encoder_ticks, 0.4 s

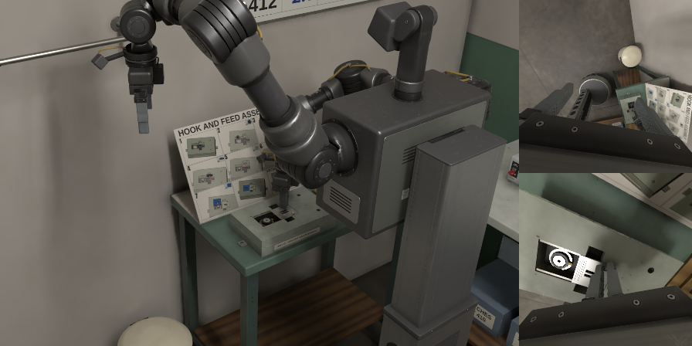R joints 81 -2 -108 84 -72 -8 141, 469 -2 65, 0 0 -100, 57 -82 1, 8. L joints 3 147 2 107 -73 55 -5, 345 495 548, 0 0 -100, 86 -51 0, 110. Torso joints 818. Base. Camera -824 1043 1169, 69 -51 -52, -58 -81 2
2968,2029,824,3006,1228,1961,3656,8,2079,3720,2076,3262,1220,2679,1992,110,818,0,0,2048

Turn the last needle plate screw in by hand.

2951,2038,853,3004,1208,1944,3908,6,2079,3720,2076,3261,1220,2679,1991,110,818,0,0,2048
